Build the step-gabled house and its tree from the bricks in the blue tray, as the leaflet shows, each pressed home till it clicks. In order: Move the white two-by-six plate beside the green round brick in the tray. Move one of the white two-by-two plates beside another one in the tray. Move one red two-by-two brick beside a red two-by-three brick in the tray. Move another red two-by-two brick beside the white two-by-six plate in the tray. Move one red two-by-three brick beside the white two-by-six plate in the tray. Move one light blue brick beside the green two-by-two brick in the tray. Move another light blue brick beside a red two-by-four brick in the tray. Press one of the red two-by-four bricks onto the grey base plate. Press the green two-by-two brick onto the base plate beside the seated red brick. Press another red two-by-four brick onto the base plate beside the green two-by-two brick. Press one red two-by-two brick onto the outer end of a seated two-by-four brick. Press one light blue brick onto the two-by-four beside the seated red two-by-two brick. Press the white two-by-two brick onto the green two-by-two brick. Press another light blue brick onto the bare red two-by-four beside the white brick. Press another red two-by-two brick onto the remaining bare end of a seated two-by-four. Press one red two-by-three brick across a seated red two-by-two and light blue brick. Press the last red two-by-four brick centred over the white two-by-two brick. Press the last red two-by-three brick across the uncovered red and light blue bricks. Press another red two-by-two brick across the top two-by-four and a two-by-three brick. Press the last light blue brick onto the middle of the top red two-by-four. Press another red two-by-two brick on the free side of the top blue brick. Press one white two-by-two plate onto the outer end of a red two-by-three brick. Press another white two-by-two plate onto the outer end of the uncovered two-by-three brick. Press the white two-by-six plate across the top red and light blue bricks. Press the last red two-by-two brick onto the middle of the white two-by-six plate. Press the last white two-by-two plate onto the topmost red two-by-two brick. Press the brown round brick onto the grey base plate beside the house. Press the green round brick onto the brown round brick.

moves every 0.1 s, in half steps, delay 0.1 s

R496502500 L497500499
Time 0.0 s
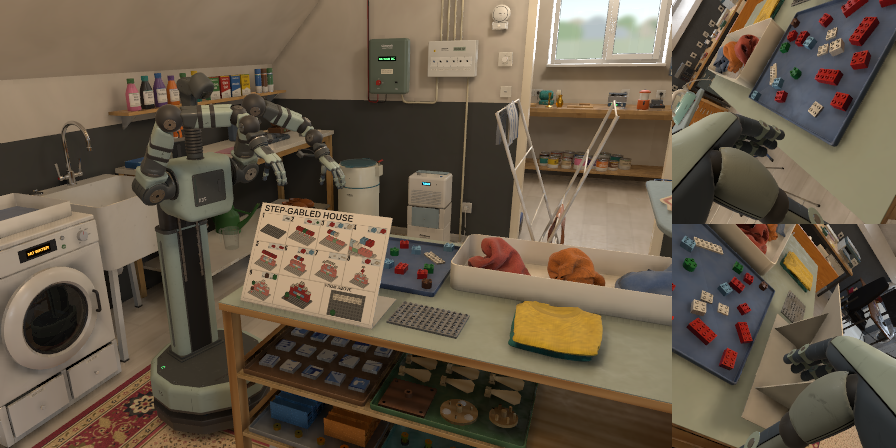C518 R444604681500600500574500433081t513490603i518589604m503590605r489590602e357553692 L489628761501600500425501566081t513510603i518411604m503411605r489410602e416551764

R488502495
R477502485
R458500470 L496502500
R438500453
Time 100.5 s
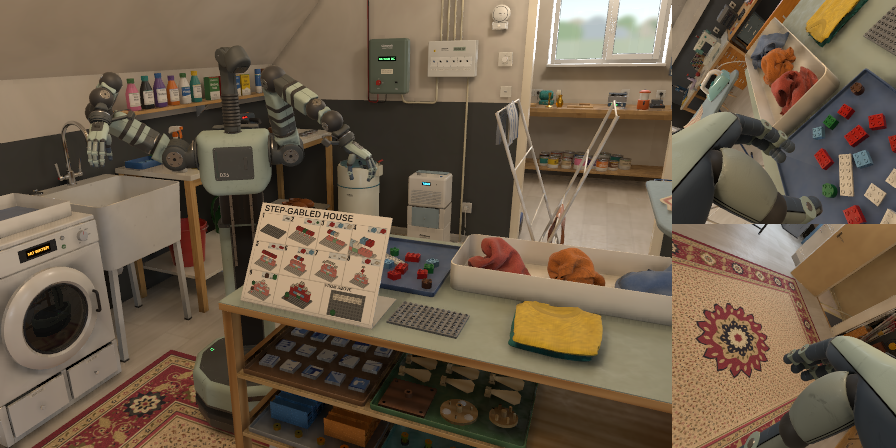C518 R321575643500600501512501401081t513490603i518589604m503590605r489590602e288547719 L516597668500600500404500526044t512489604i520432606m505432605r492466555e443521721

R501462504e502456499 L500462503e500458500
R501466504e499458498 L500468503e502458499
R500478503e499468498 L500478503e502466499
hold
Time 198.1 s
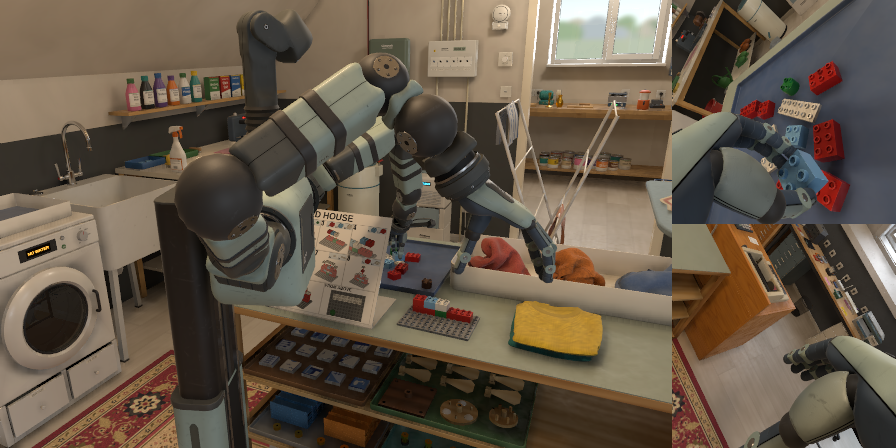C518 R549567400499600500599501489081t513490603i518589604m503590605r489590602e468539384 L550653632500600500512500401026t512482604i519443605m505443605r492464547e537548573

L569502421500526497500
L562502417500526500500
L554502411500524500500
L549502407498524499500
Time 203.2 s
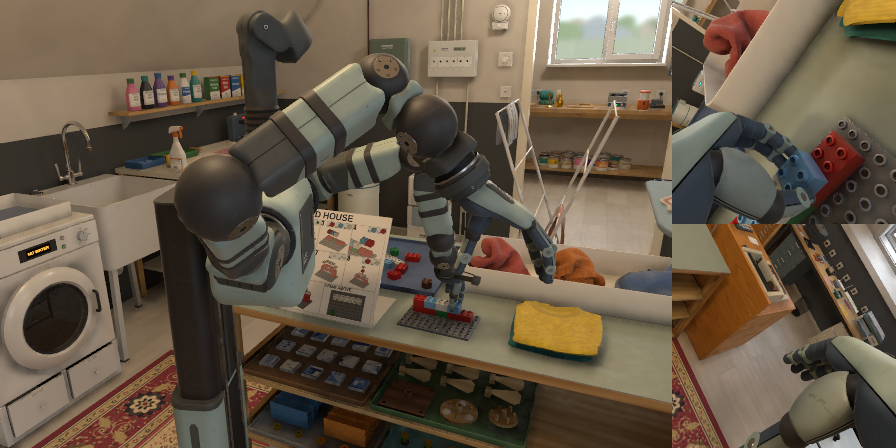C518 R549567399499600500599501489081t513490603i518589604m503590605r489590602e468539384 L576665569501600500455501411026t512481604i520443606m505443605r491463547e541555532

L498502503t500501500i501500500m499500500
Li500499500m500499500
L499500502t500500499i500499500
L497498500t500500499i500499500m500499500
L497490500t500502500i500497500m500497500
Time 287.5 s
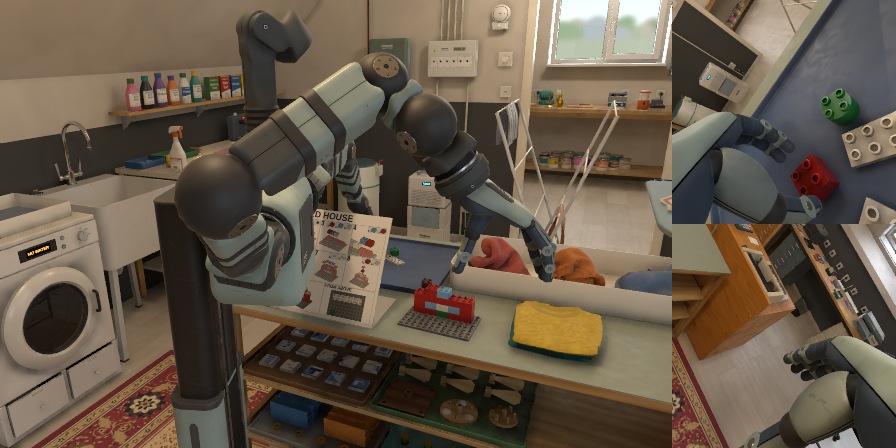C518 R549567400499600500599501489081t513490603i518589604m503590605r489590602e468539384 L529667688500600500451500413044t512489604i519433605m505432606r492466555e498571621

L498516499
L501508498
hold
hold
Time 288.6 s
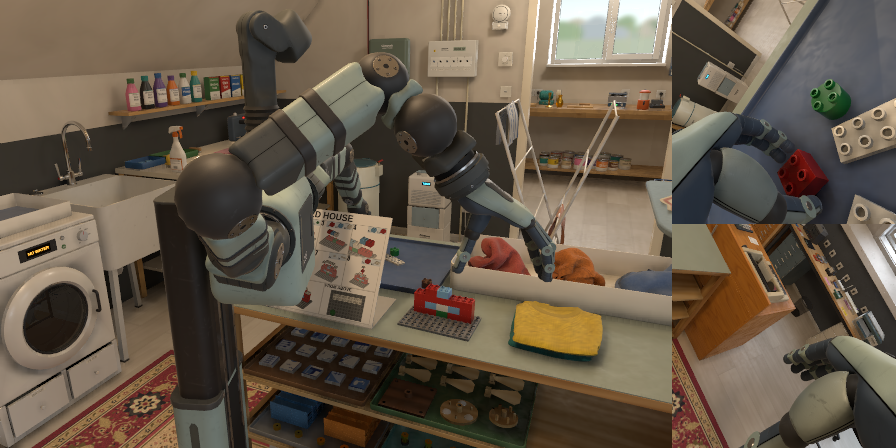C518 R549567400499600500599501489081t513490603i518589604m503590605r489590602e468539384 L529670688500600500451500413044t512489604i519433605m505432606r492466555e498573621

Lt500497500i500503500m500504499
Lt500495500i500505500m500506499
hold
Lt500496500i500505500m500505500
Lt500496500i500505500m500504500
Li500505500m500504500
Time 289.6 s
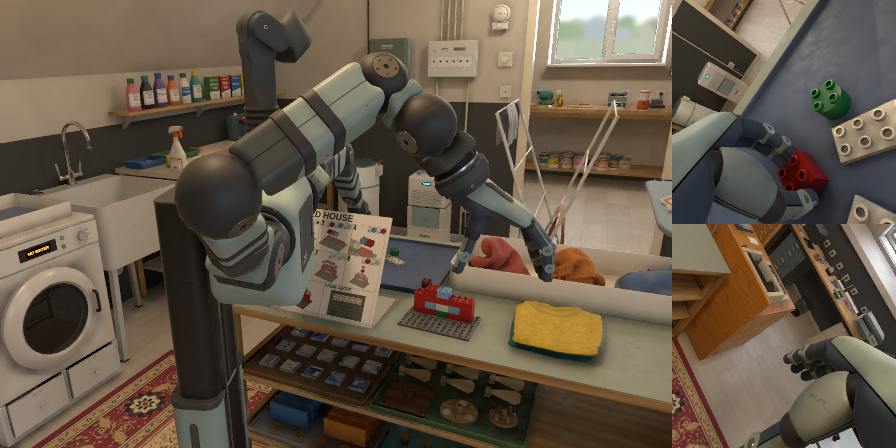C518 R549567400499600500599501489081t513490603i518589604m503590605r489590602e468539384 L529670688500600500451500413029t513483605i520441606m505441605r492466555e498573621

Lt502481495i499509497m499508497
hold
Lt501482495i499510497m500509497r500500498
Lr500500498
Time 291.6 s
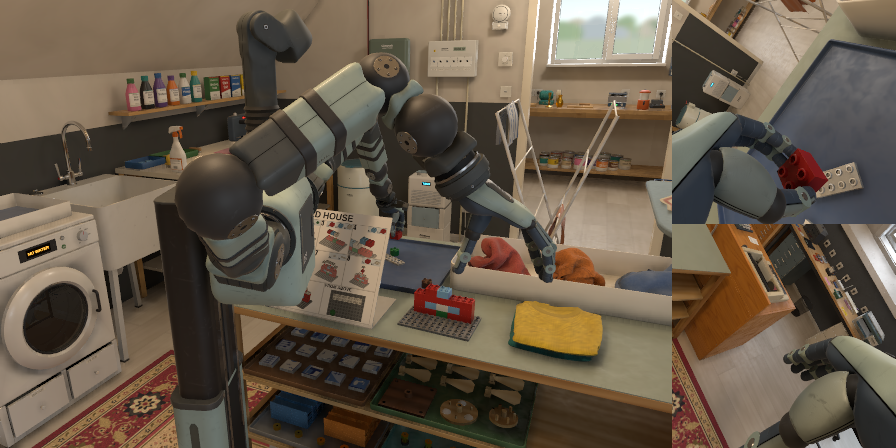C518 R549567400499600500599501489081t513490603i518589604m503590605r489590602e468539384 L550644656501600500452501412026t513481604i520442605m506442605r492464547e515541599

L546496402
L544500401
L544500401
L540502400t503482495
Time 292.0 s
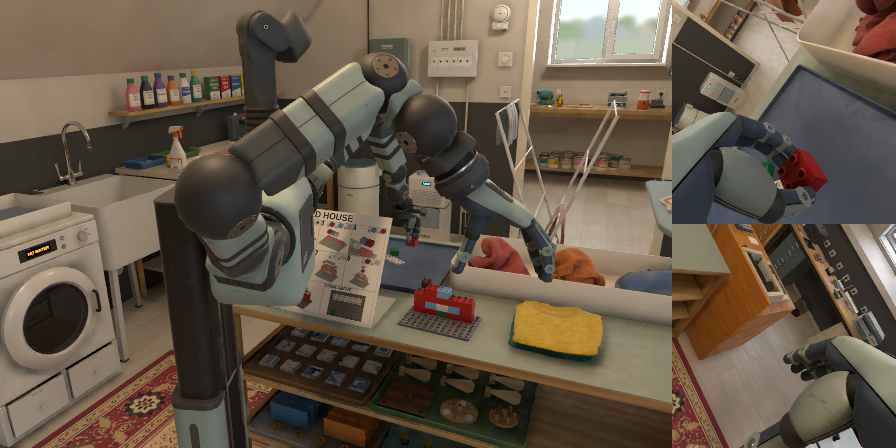C518 R549567400499600500599501489081t513490603i518589604m503590605r489590602e468539384 L559644637501600500452501412026t513481604i520442605m506442605r492464547e523537587

L535502400498498499500
L534502399
L531500399
L529502398
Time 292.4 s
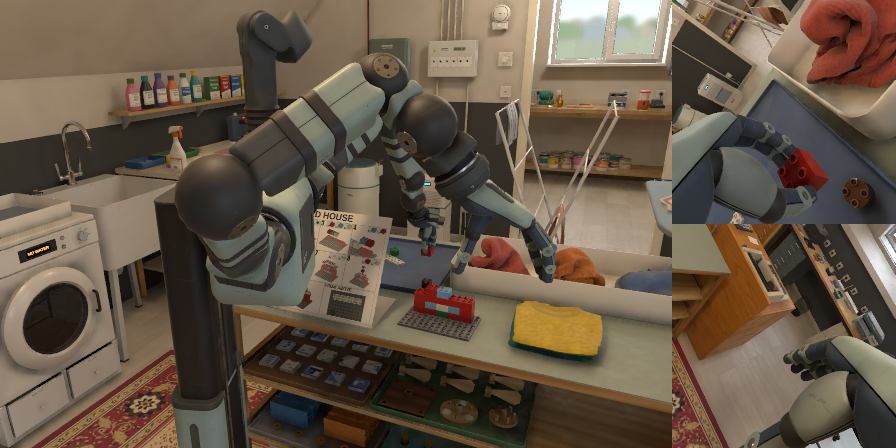C518 R549567400499600500599501489081t513490603i518589604m503590605r489590602e468539384 L567643615502600499453500412026t514481604i520442605m506442605r492464547e529535573

L528502397500498500500
L525502397
L521502395
L518502400
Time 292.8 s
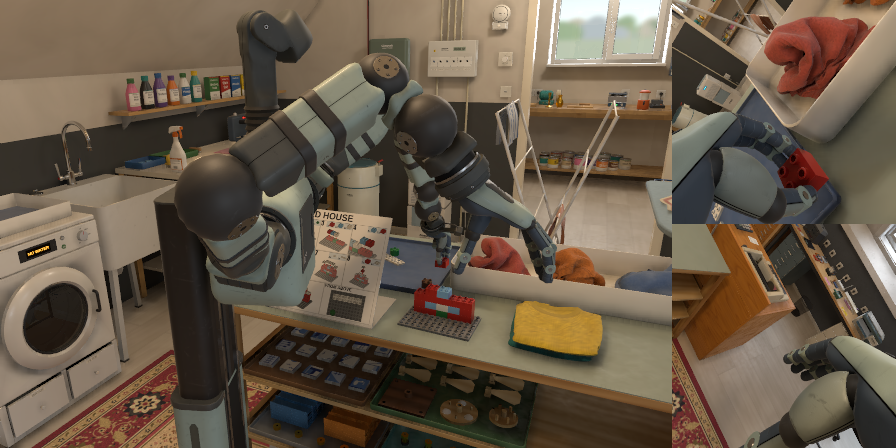C518 R549567399499600500599501489081t513490603i518589604m503590605r489590602e468539384 L573643592502600500453501411026t514481604i520442605m506442605r492464547e533535556

L515504407
L513506421
L508512437498498499500
L504518456
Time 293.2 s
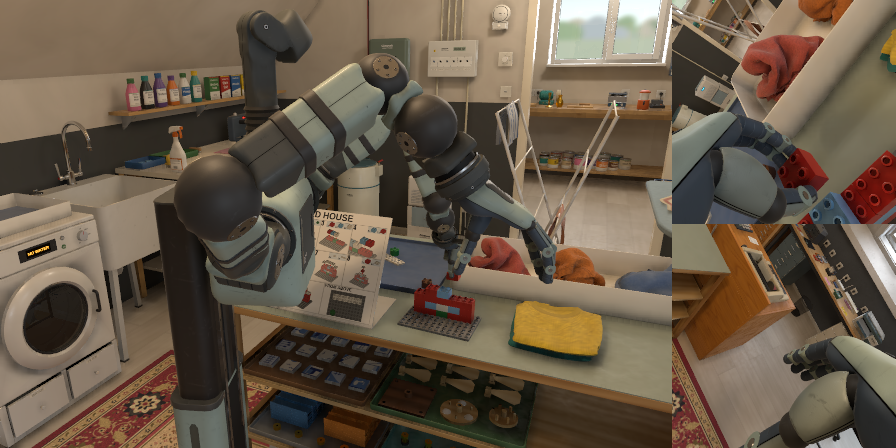C518 R549567399499600500599501489081t513490603i518589604m503590605r489590602e468539384 L577644573502600500454500411026t514481604i520442605m506442605r492464547e534537544

L501522478
L499518494
hold
hold
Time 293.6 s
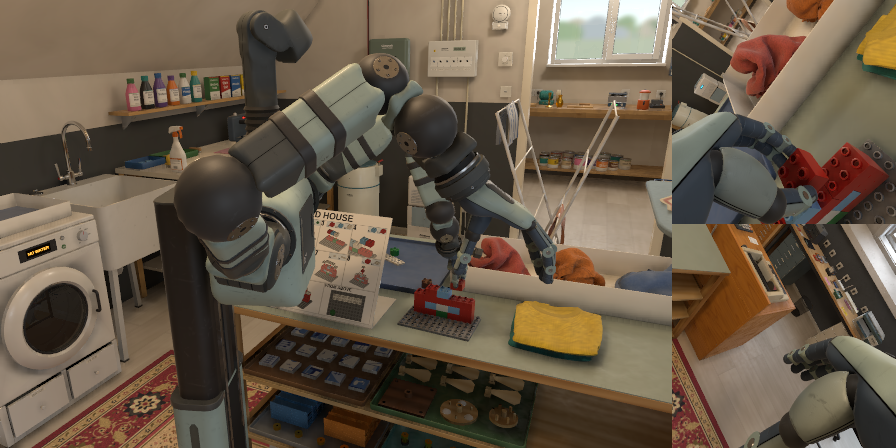C518 R549567399499600500599501489081t513490603i518589604m503590605r489590602e468539384 L577648568502600499454500411026t514481604i520442605m506442605r492464547e535539542

L499500502
hold
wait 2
L499502504
hold
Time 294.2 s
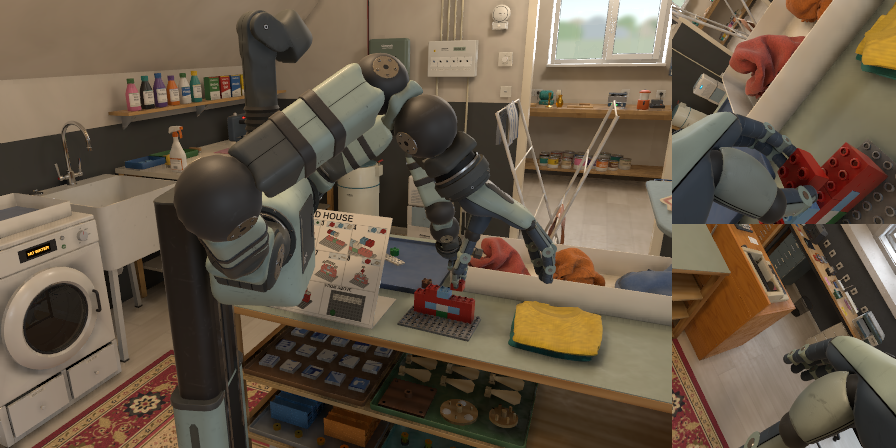C518 R549567399499600500599501489081t513490603i518589604m503590605r489590602e468539384 L577647568502600499454500411026t514481604i520442605m506442605r492464547e535539542

hold
L498502503
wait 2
L496508502500504503500
L494514501500506503500
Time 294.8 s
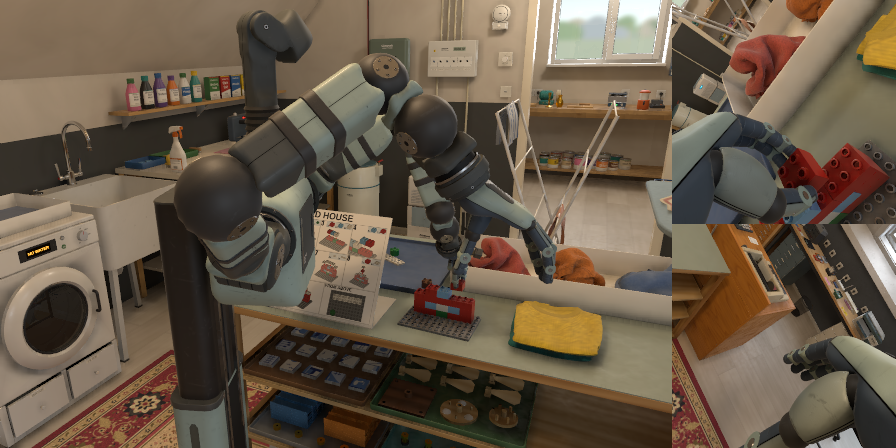C518 R549567399499600500599501489081t513490603i518589604m503590605r489590602e468539384 L577648568502600499454500411026t514481604i520442605m506442605r492464547e536539542

L496520502499504502500
L496524502
L499520502
L499514502
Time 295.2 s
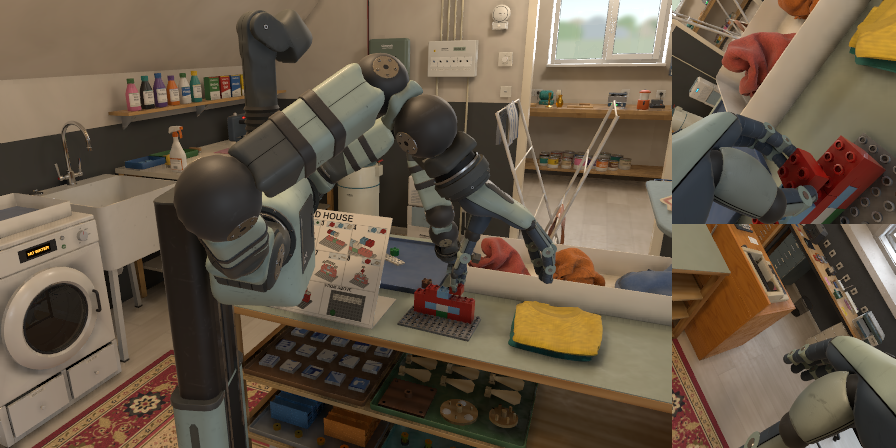C518 R549567399499600500599501489081t513490603i518589604m503590605r489590602e468539384 L577652568500600499452499412026t514481604i520442605m506442605r492464547e538542542

L496514502t500482495m499508498
L496514502
hold
L498504503
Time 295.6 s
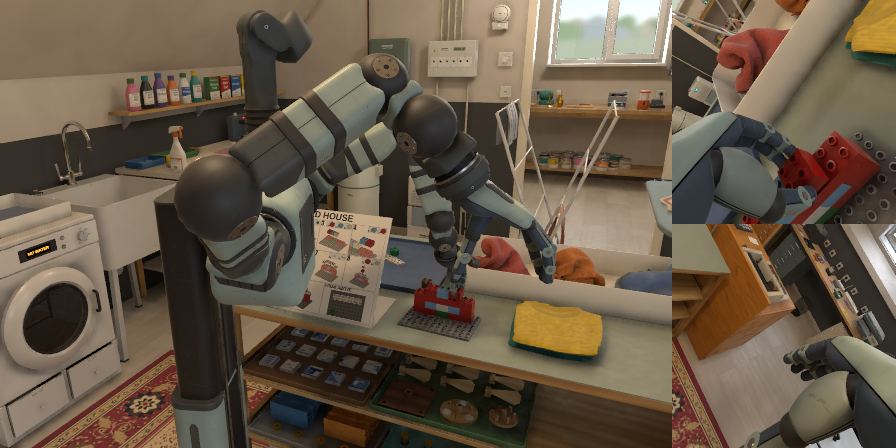C518 R549567399499600500599501489081t513490603i518589604m503590605r489590602e468539384 L577654568501600499452499412026t513481604i520442605m505442605r492464547e538544542

hold
hold
L498510503t502474491i498514496m500512496
L499516502t503472490i498516495m500513495
L497520500
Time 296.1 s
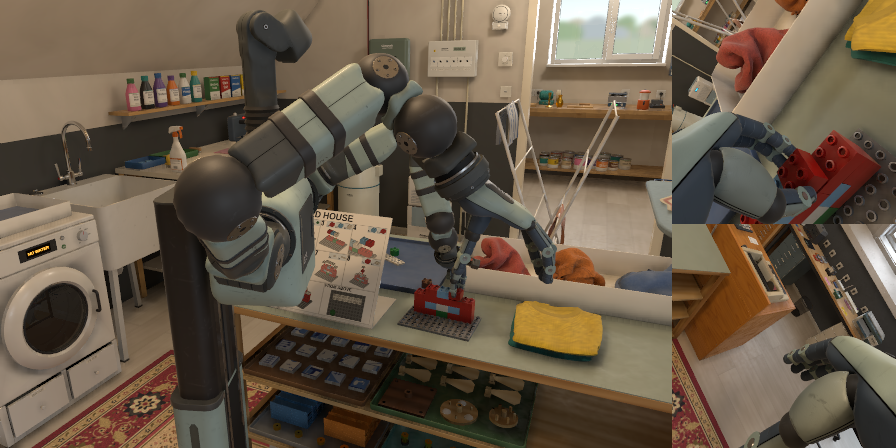C518 R549567399499600500599501489081t513490603i518589604m503590605r489590602e468539384 L577655568501600499452499412026t513480604i520442605m505442605r492464547e539545542

L497522500m499513495
hold
hold
L499512502t503471490
L498504503
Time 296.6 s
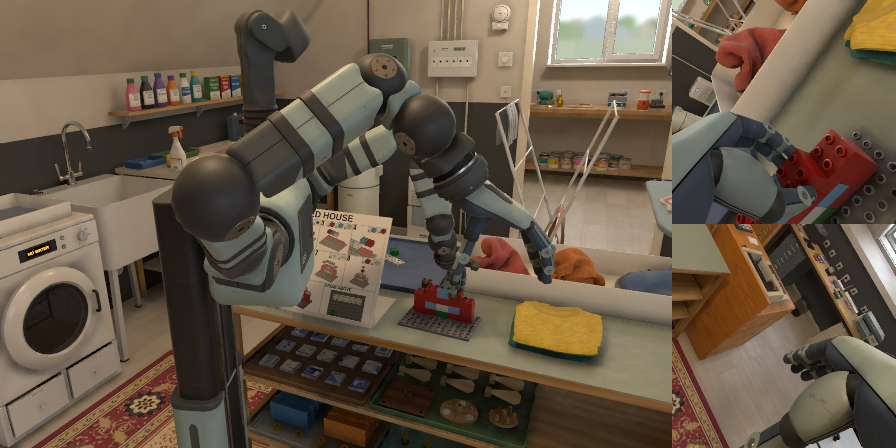C518 R549567399499600500599501489081t513490603i518589604m503590605r489590602e468539384 L577655568501600499452500412026t513481604i520443605m505443604r492464547e539545542

L498504503
hold
hold
L498504503t502477493i498511497m500509497
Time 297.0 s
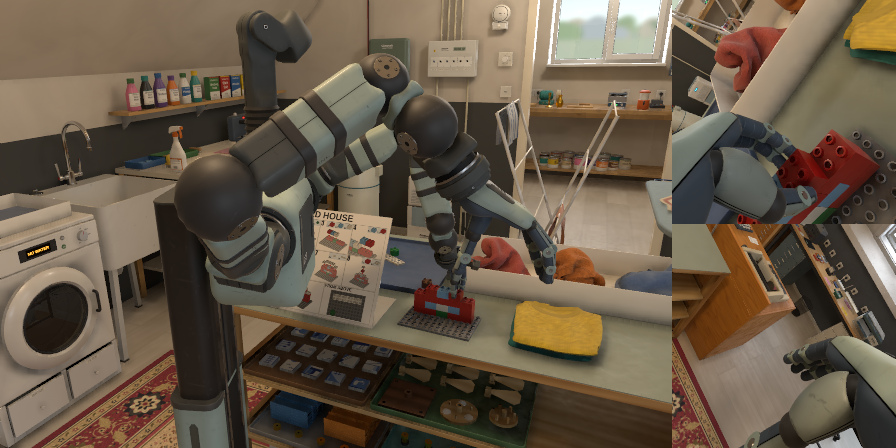C518 R549567399499600500599501489081t513490603i518589604m503590605r489590602e468539384 L577655568501600499452499412026t513481604i520443605m505443604r492464547e539545542

Lt500492498i499504499m500503499
L498502503t500501500i501500500m499500500
Li501499500m500499500
L498500503i500499500
L499498502t500500499m500499500
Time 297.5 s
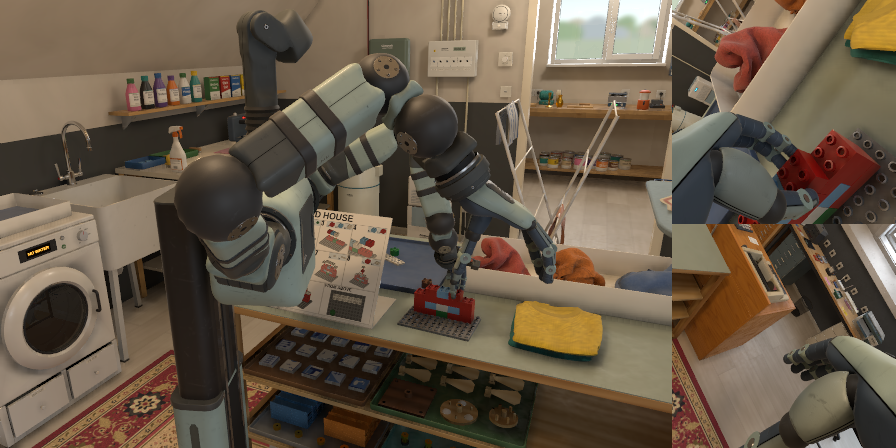C518 R549567399499600500599501489081t513490603i518589604m503590605r489590602e468539384 L577655569500600499452499412030t513484604i520441605m505441605r492464547e539545542

L499492502t500502500i500497500m500497500
L499484502t500506500i500494500m500493500r500501502
L499474502t500507500i500492500m500492500r500502505
L499470502t500504500r500502507
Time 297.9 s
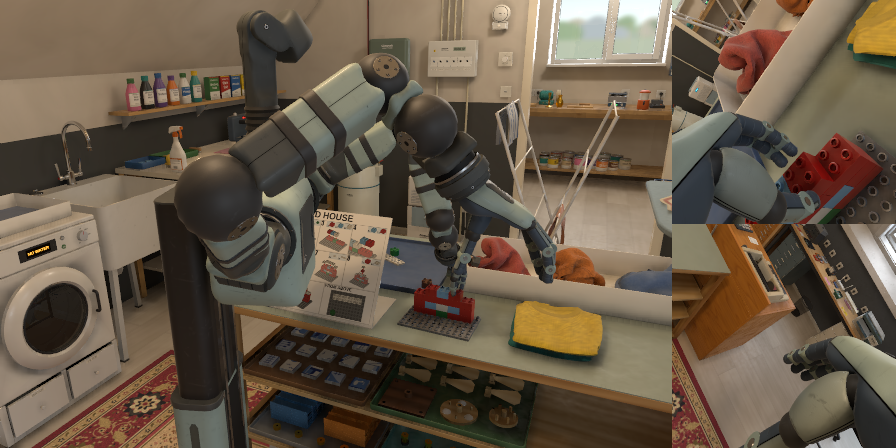C518 R549567399499600500599501489081t513490603i518589604m503590605r489590602e468539384 L577651569501600499452499412040t513488604i520436605m505435605r492465549e537541543

L498476503r500501505
L498484503r500500504
L499492502m501500500
hold
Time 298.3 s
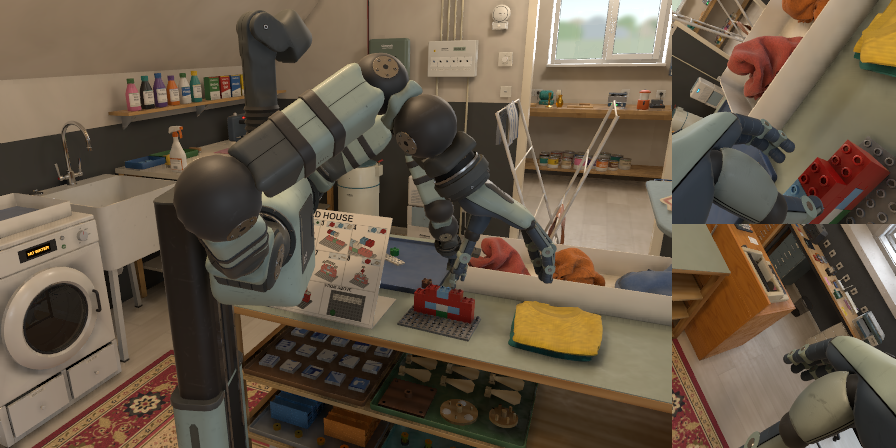C518 R549567399499600500599501489081t513490603i518589604m503590605r489590602e468539384 L577647569501600499452499412045t513490604i520432605m505432605r492466555e535538543

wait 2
Li500499500m500501500
Lt499504501i498493501m499509497
Lt500512501i496486501m498524483
Lt500518499i496482499m499529467
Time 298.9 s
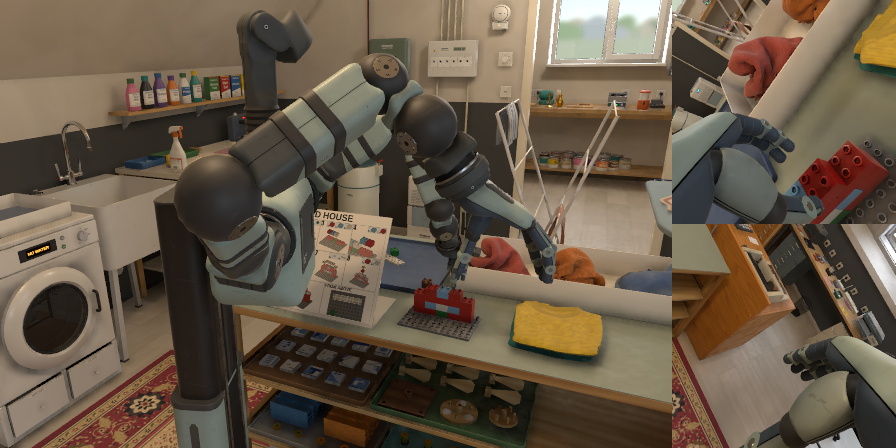C518 R549567399499600500599501489081t513490603i518589604m503590605r489590602e468539384 L577647569501600499452499412046t513492605i519428606m505438603r492466555e535538543

Lt500516498i495486497m501520464
Lm501508478
Lt500505499i497497499
Lm500500495
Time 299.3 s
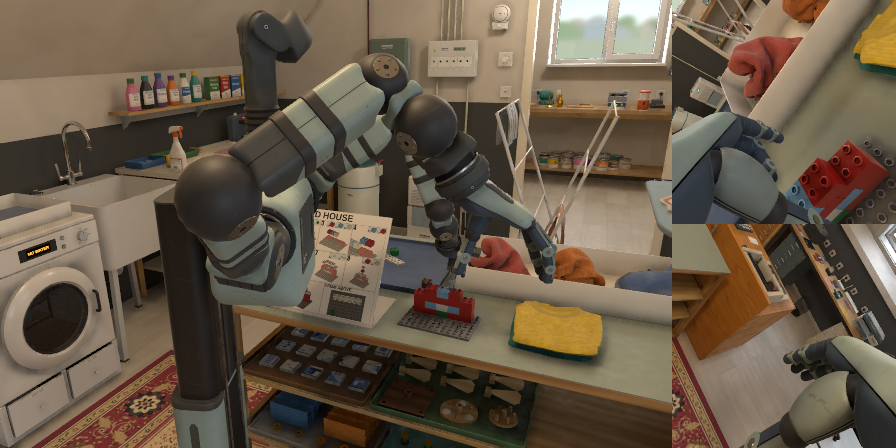C518 R549567399499600500599501489081t513490603i518589604m503590605r489590602e468539384 L577647569501600499452499412059t512509603i514412604m505463566r492466555e535538543

hold
hold
L498502513500502500500t500492501i500503501
L499502529t500490498i500506501
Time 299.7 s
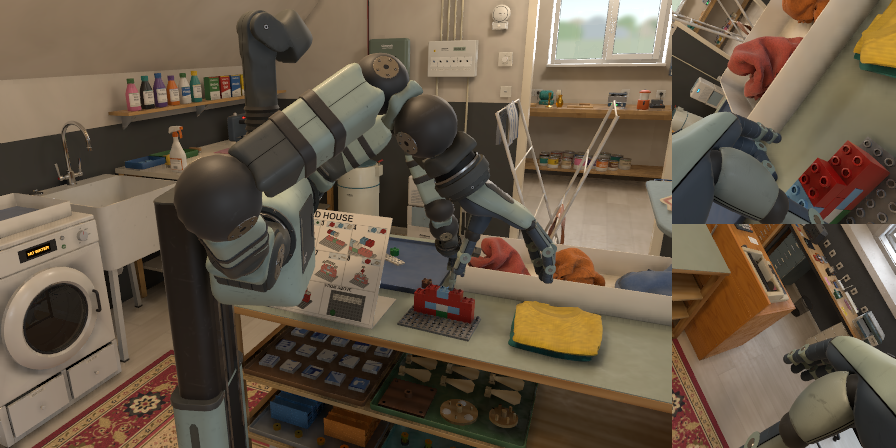C518 R549567399499600500599501489081t513490603i518589604m503590605r489590602e468539384 L577647569501600499452499413061t513510603i513411604m505463562r492466555e535538543

L498502550500504500500t500489495i500509499
L499502570500506500500t500490490i500510494
L495502590500506500500t500490489i500510490
L491502602500508500500t500495493i500510488
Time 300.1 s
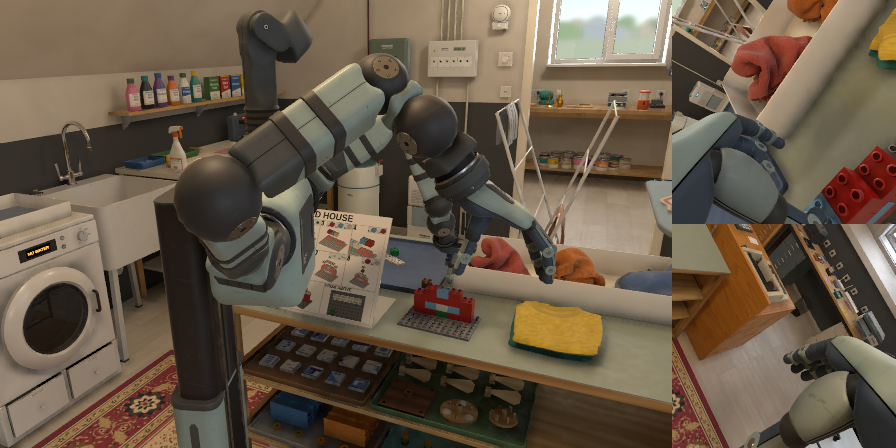C518 R549567399499600500599501489081t513490603i518589604m503590605r489590602e468539384 L577647581500600499449499414040t513496597i513424601m505463562r492466555e535538553

L486502608500510500500t500495495i500503494
L479502608498510499500i500503496
L472502608498508499500t500498499i500501500
L465502603500508500500t500493499i501508498m500500498r500500499
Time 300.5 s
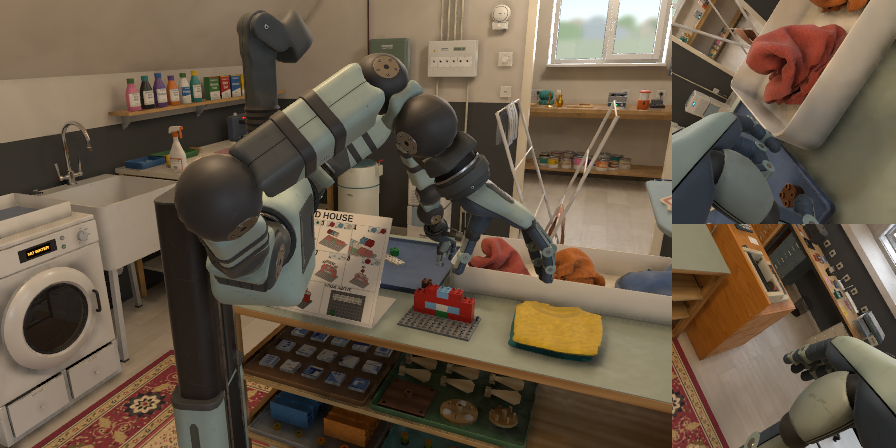C518 R549567399499600500599501489081t513490603i518589604m503590605r489590602e468539384 L573647604500600499443499418030t513490591i513431592m505463562r492466555e532537571

L458500600501508498500t500499500i500501499m500501500r500500501
L450500597501508498500t500496499i500504498r500500499
L443500592500510500500t500503500i500497500m500500501r500500501
L437500588500510500500
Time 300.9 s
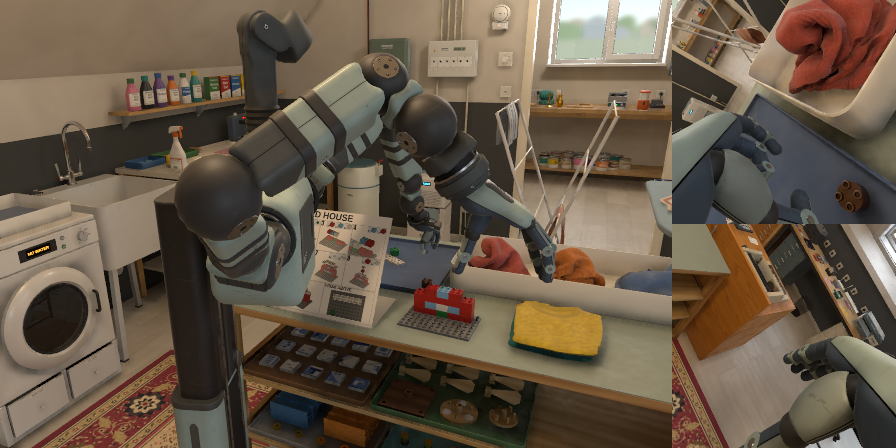C518 R549567400499600500599501489081t513490603i518589604m503590605r489590602e468539384 L564647625500600499438499422024t513486590i513435591m505464562r492466555e523538587

L429500582500508500500
L421502576500508500500
L417504568501510498500
L413504563501510498500
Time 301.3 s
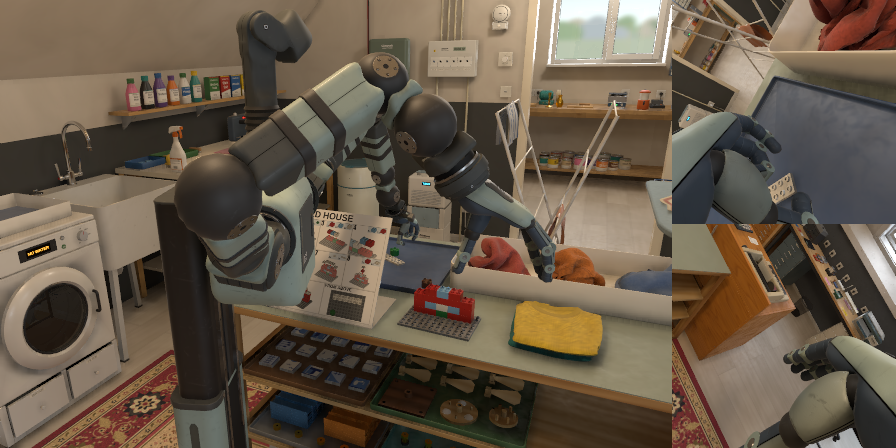C518 R549567400499600500599501489081t513490603i518589604m503590605r489590602e468539384 L549647643500600499433499426028t513489591i513432591m505463562r492466556e513539599

L408508557500508500500
L404514552500508500500
L404522544500508500500e472528536
L403528539500508500500e480540535
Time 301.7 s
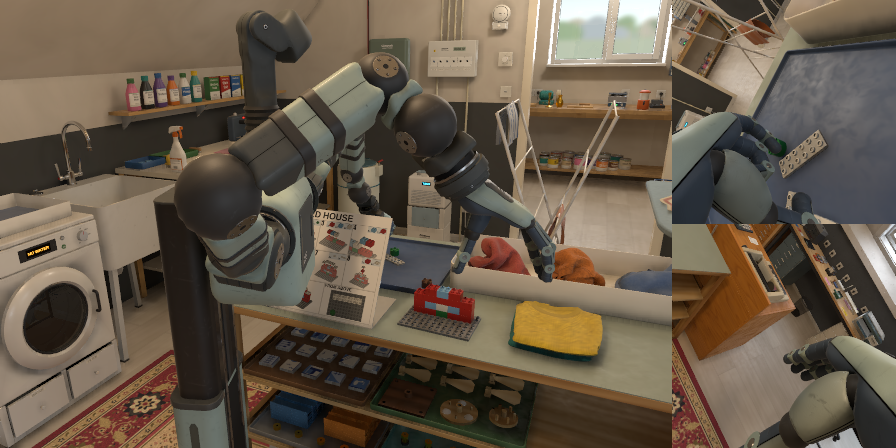C518 R549567400499600500599501489081t513490603i518589604m503590605r489590602e468539384 L529649655500600500428500431029t513489591i513432591m505463562r492466556e504544609

L411540532500508500500e476548537
L424550524501508498500
L445554515501506498500
L464552509500506500500
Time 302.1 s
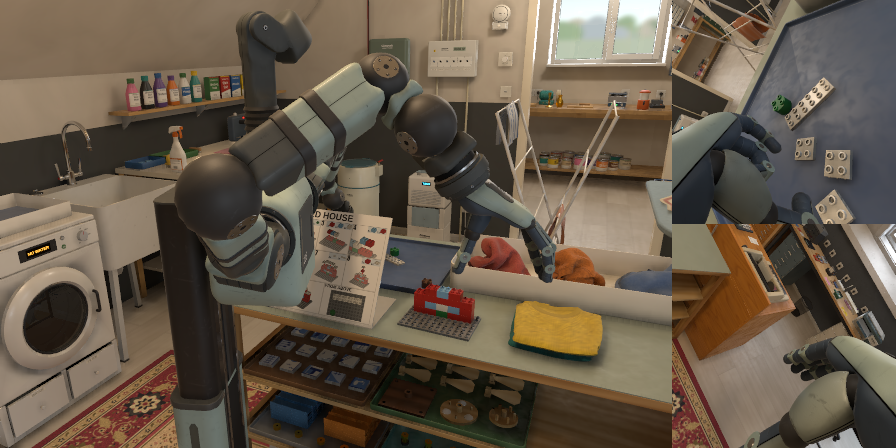C518 R549567400499600500599501489081t513490603i518589604m503590605r489590602e468539384 L511658662500600500424500435029t513489591i513432591m505463562r492466556e498555617

L482542504
L493530500
hold
L498504499
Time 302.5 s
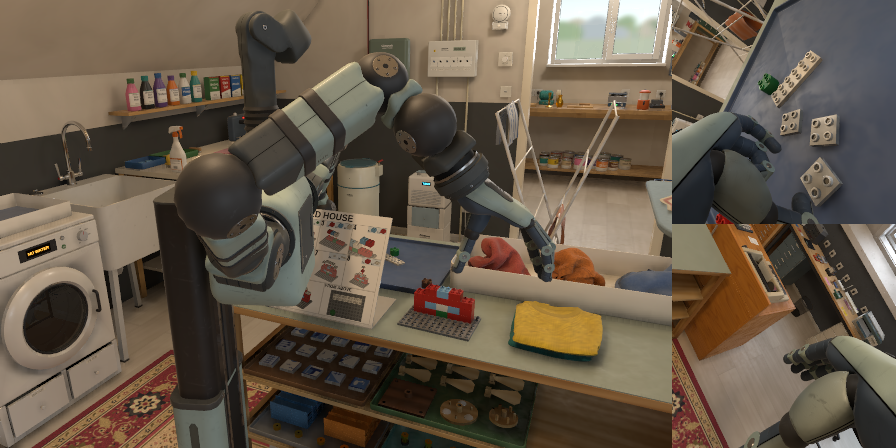C518 R549567400499600500599501489081t513490603i518589604m503590605r489590602e468539384 L508666662500600500423499437029t513489591i513432591m505463562r492466556e495561620

hold
hold
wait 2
L498502496
hold
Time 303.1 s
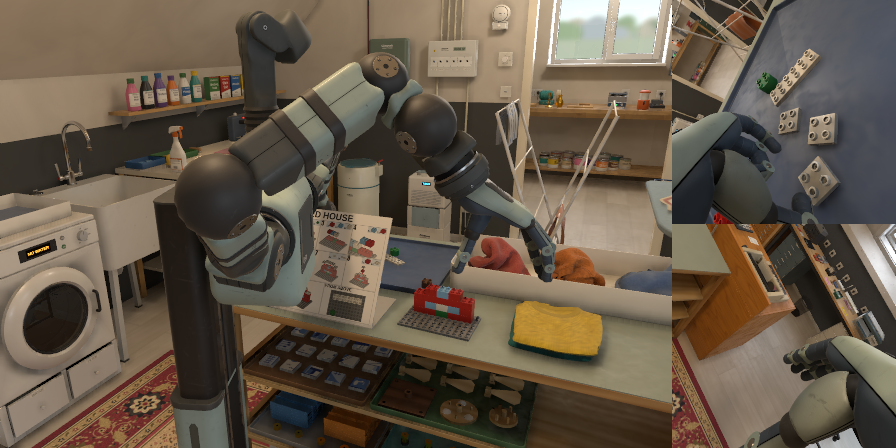C518 R549567400499600500599501489081t513490603i518589604m503590605r489590602e468539384 L508666662500600500423499437029t513489591i513432591m505463562r492466556e495561620

hold
L498500499
hold
L498502499
L498508499501502498500
L497516498
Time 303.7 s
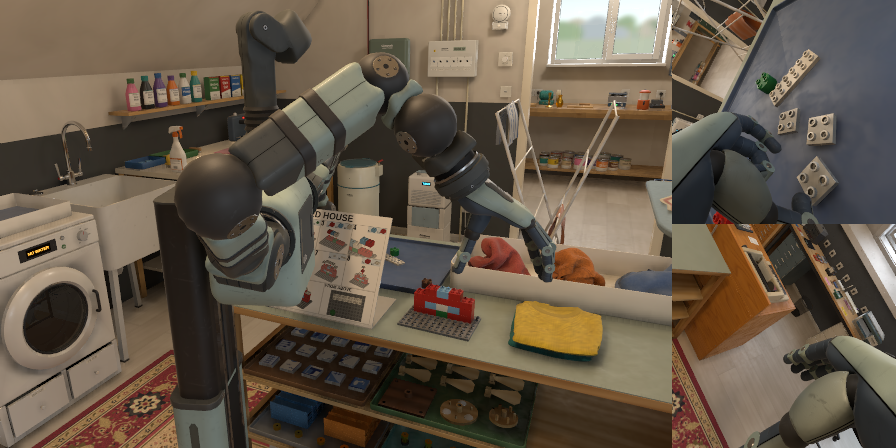C518 R549567400499600500599501489081t513490603i518589604m503590605r489590602e468539384 L508667662500600500423500437029t513489591i513432591m505463562r492466556e495561620

L497526498
L498534499
L498532499
L498526499
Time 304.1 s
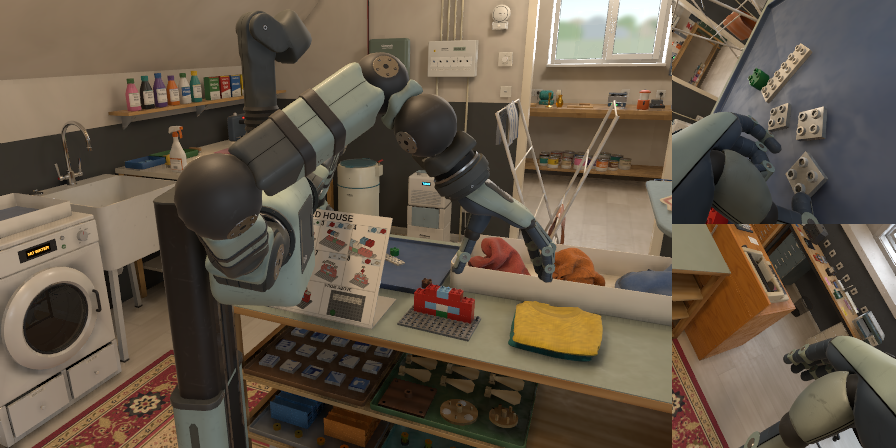C518 R549567400499600500599501489081t513490603i518589604m503590605r489590602e468539384 L508672662500600500422500437029t513489591i513432591m505463562r492466556e493566622

L498520499
L498514499
hold
hold
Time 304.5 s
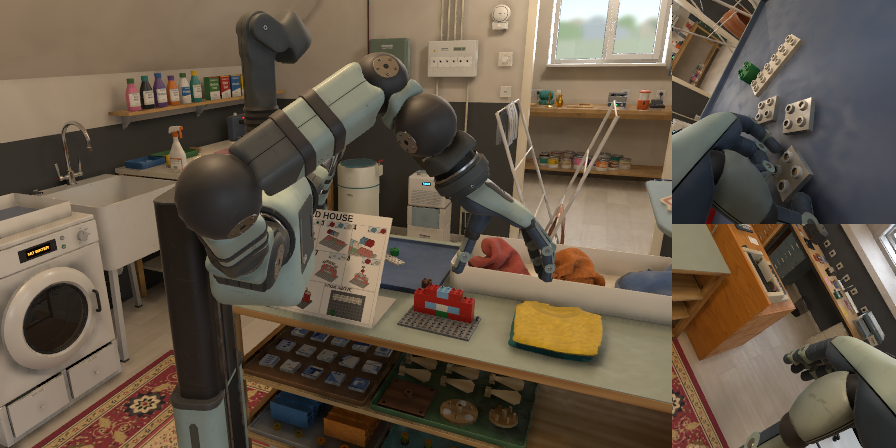C518 R549567400499600500599501489081t513490603i518589604m503590605r489590602e468539384 L508676662500600500422500437028t513489591i513433591m505463562r492466556e492568622

hold
Lt500498500i500502500
Lt500495500i500505500
hold
Lt501496500i501505501
Li501505501
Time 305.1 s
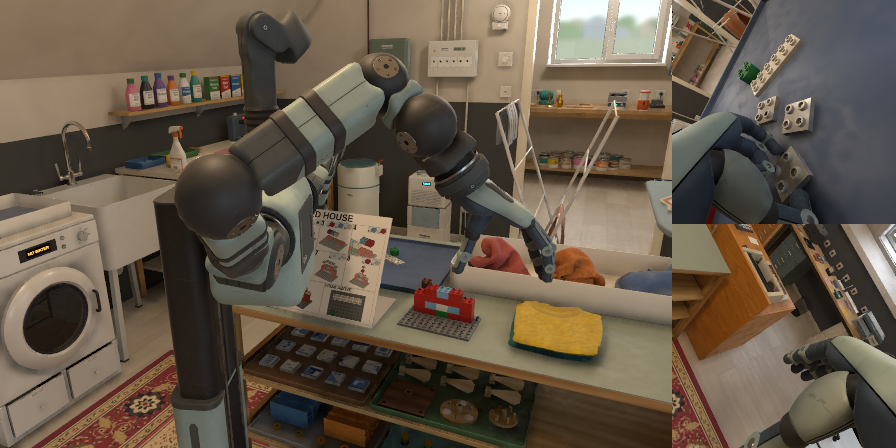C518 R549567400499600500599501489081t513490603i518589604m503590605r489590602e468539384 L508676662500600500422500437022t513485591i513436591m505463562r492466556e492568622

hold
Lt500499500i500505500
Lt500498500i500505500
Li500501500
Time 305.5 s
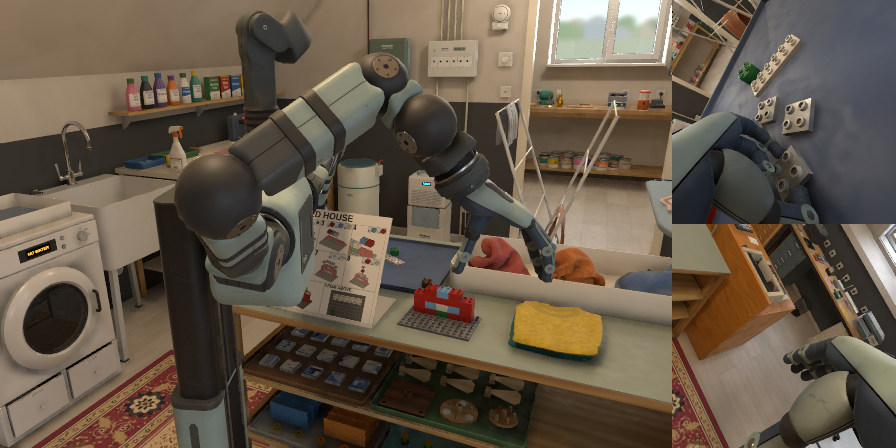C518 R549567400499600500599501489081t513490603i518589604m503590605r489590602e468539384 L508676662500600500422500437018t514483591i514442592m505463562r492466556e492568622

Lt500499499i500502499r500500499
Lt500497499i501504499m500500497r500500497
hold
Lt500496499i501505499
Lm500500497r500500498
Lr500500498
